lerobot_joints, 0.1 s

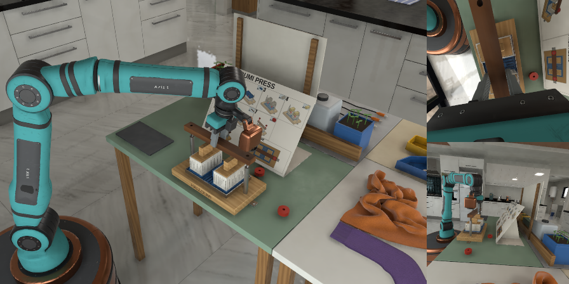R joints 22 10 86 9 92 46, 693 -220 183, -8 19 -98, 93 37 0, 33. Camera 242 -1135 913, 35 73 -59, 90 -43 0
{"j1.pos": 22.0, "j2.pos": 9.9, "j3.pos": 86.1, "j4.pos": 8.6, "j5.pos": 92.0, "j6.pos": 46.2, "grip.pos": 30}

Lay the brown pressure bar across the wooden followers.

{"j1.pos": 22.0, "j2.pos": 10.0, "j3.pos": 88.3, "j4.pos": 8.6, "j5.pos": 89.7, "j6.pos": 45.8, "grip.pos": 0}
